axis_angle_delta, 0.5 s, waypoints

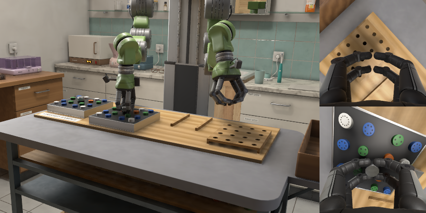R 558 20 54, 0 0 -100, -94 -34 0, 3, tips 19 -10 129, 18 9 129, -18 8 129, -18 -7 128. L 530 420 128, 27 27 -93, 72 -70 0, 2, tips 18 9 130, 18 -9 130, -18 -10 131, -18 9 131. Base. Camera 1613 719 390, -86 -45 -24, -47 88 3

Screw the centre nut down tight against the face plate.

right position: 0.1 0.0 0.2; rotation: 0.00 0.00 -1.00 60.4; gripper: 0.0; thumb: -0.1 0.3 -0.2; index: 0.0 -0.7 -0.4; middle: 0.0 -0.8 -0.5; ring: 0.0 0.6 -0.3
left position: 0.0 0.0 0.0; rotation: 1.00 0.07 -0.02 0.1; thumb: 0.0 0.0 0.0; index: 0.0 0.0 0.0; middle: 0.0 0.0 0.0; ring: 0.0 0.0 0.0
base: 0.0 0.0 0.0
